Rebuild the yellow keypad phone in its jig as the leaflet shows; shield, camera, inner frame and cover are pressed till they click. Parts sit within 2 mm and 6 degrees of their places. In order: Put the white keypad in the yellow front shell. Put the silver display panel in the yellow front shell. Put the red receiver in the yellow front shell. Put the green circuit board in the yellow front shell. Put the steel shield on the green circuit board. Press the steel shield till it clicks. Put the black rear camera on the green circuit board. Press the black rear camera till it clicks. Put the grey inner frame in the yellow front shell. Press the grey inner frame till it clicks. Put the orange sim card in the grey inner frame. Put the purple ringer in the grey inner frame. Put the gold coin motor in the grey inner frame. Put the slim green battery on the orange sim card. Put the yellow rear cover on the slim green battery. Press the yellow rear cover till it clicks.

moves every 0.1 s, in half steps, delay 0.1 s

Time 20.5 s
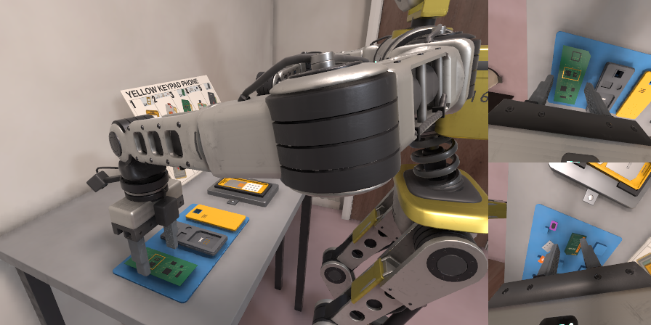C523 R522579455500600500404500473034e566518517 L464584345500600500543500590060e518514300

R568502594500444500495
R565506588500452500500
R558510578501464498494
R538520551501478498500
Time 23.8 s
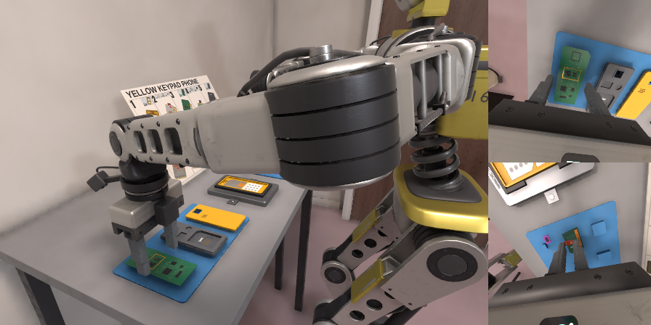C523 R513578448501600500427500568015e554519506 L464584345500600500543500590060e518513300

R443500436499600502500
R443500434500600500500
R438500427502600501500
R436504426502598501500 L500500500
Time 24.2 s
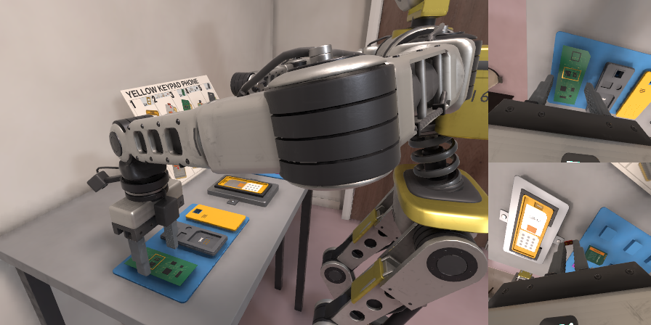C523 R500578433501600500492500600015e544521490 L464584345500600500543500590060e518513300

R440514431500586503500
R448524443499568502500
R469530468499542502500
R489530488499518502500
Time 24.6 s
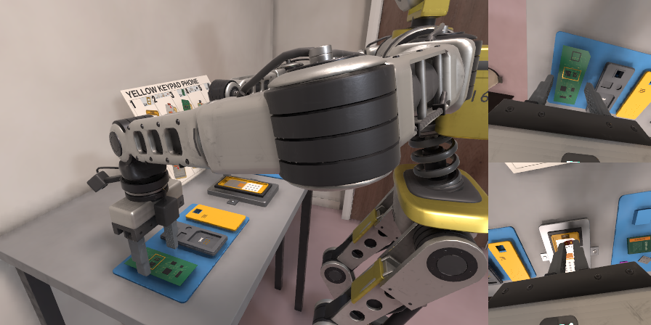C523 R490582422501600500541500591015e539524474 L464584345500600500543500590060e518513300

R497518500
hold
hold
hold
R502506501
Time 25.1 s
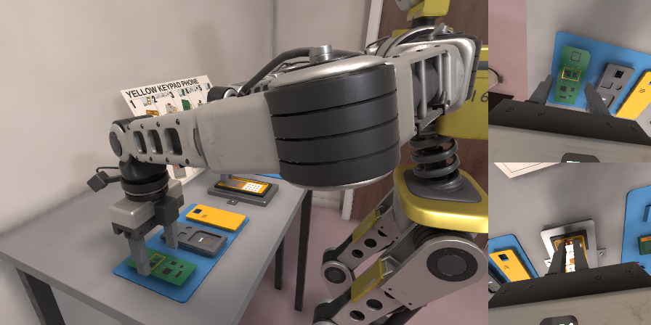C523 R489584422500600499542501591015e539525474 L464584345500600500543500590060e518513300

R502512501502502501500
R500510500
hold
R500500500
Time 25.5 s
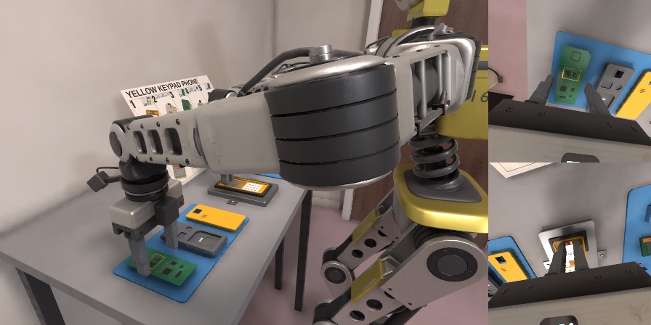C523 R489586422500600500543500590015e539526474 L464584345500600500543500590060e518513300

hold
R500500500500500500510
R500500500500500500506
hold
hold
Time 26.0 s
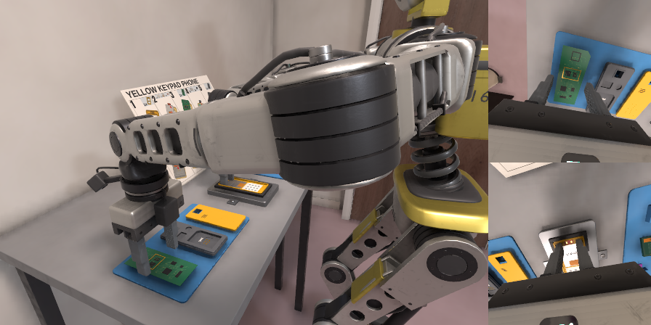C523 R489586422499600500543500590022e539526474 L464584345500600500543500590060e518513300

hold
hold
R505480507500498500500 L502508501
R517464517500492500500 L502518501
R543466539500476500500 L502520501
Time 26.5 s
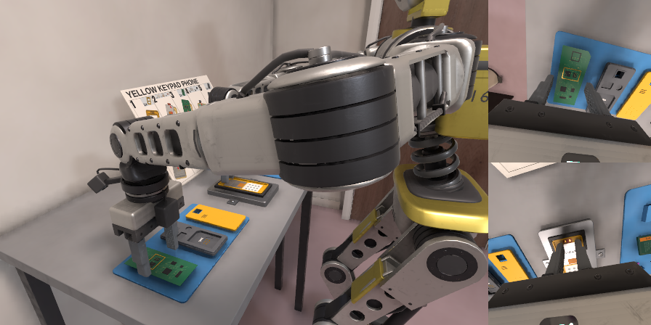C523 R490583423499600500542500591021e539525475 L464585345500600500543500590060e518513301

R567480564501460498500 L500514500
R579492577500446497500
R584498578500438497500 L500502500501500498460
R584502578501432498500 L500500500501500498460
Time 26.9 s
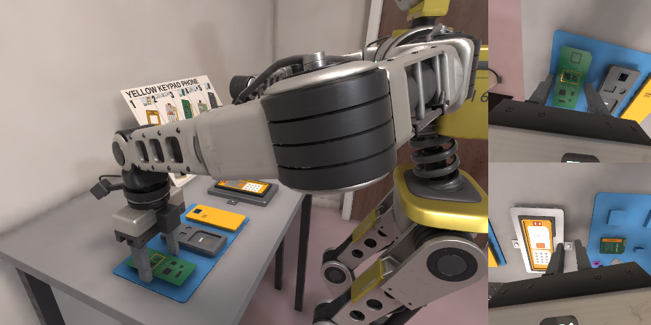C523 R507579438500600500506500600021e548522497 L464588345500600500543500590049e518514301

R582502576500430500505 L500500500500500500490
R584500578498432499500 L500500500499500502490
R584500578500436497504 L500500500500498500490
R578502573501444498500
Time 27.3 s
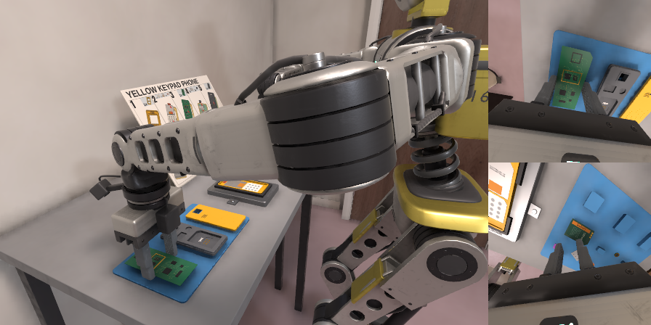C523 R524579454499600500458500591030e564521515 L464588345500600500543500590049e518514301

R569502564501456498500 L500500500500500500500
R554502548501472498500
R535502533
R516502515500496497500
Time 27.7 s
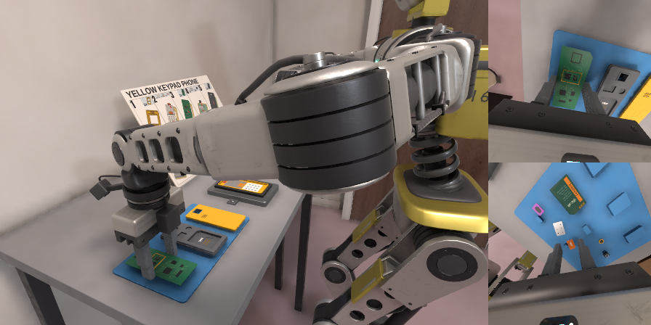C523 R535580464499600500439500579030e575519523 L464588346500600500543500590049e518514301

hold
R500502500500500500500
hold
hold
